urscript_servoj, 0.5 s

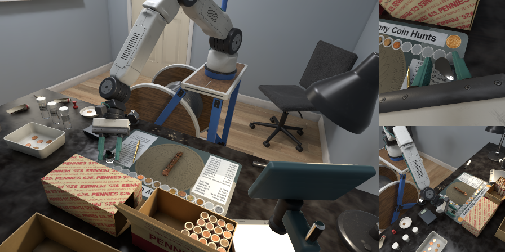R joints 108 54 88 88 30 58, 104 -813 23, 32 -65 -69, -89 -45 0, 41. Camera 514 -1257 538, -27 79 -55, 92 38 10
servoj([1.8784, 0.9414, 1.5349, 1.5400, 0.5287, 1.0142])
rq_move(161)

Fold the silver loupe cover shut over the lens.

servoj([1.8812, 0.9027, 1.5518, 1.5007, 0.5322, 1.0585])
rq_move(143)
